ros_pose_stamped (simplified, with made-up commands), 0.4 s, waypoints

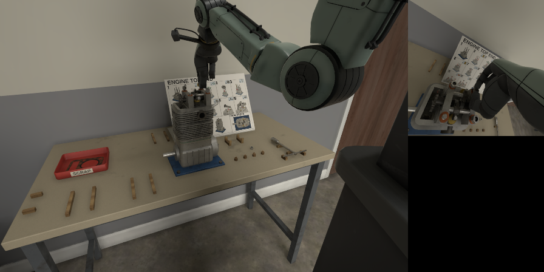R 530 286 1038, 0 0 -100, 99 13 0, 1, tips 22 41 128, 25 68 131, 8 54 75, -13 52 68. Base. Camera -214 221 1218, 89 7 -45, 8 -100 -1
pose: {position: {x: 0.5299, y: 0.2862, z: 1.0376}, orientation: {x: -0.658, y: -0.753, z: 0.000, w: 0.003}}
gripper: {position: 0.0013}
thumb: {thumb_x: 0.0219, thumb_y: 0.0406, thumb_z: 0.1282}
index: {index_x: 0.0246, index_y: 0.0679, index_z: 0.1308}
middle: {middle_x: 0.0083, middle_y: 0.0542, middle_z: 0.0754}
ring: {ring_x: -0.0134, ring_y: 0.0520, ring_z: 0.0675}
base: {forward: 0.0000, left: 0.0000, turn_left: 0.000}

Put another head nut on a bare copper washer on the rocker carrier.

pose: {position: {x: 0.5272, y: 0.2845, z: 1.0365}, orientation: {x: -0.821, y: -0.571, z: 0.000, w: -0.002}}
gripper: {position: 0.0002}
thumb: {thumb_x: 0.0228, thumb_y: 0.0440, thumb_z: 0.1269}
index: {index_x: 0.0252, index_y: 0.0638, index_z: 0.1291}
middle: {middle_x: 0.0083, middle_y: 0.0538, middle_z: 0.0756}
ring: {ring_x: -0.0134, ring_y: 0.0521, ring_z: 0.0675}
base: {forward: 0.0000, left: -0.0001, turn_left: 0.000}
